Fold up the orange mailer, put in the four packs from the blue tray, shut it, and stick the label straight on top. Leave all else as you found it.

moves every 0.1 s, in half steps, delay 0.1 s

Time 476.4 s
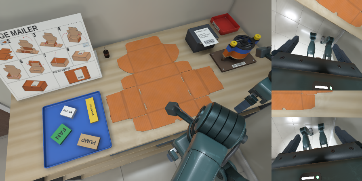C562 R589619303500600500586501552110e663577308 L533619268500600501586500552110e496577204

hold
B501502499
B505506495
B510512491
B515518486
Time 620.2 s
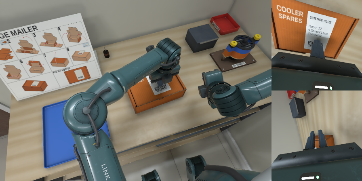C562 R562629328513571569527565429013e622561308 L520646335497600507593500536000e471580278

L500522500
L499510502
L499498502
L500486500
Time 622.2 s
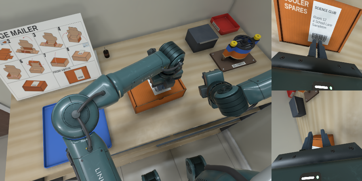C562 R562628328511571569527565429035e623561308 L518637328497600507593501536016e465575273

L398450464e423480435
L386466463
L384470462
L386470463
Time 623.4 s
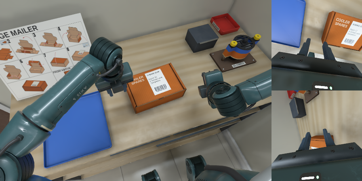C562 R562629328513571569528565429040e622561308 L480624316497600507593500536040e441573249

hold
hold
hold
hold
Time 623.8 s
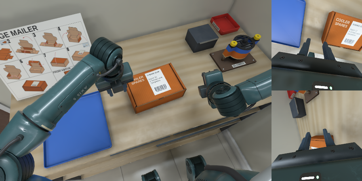C562 R562629328513571569528565429040e622561308 L480624316497600507593500536040e441573249

done
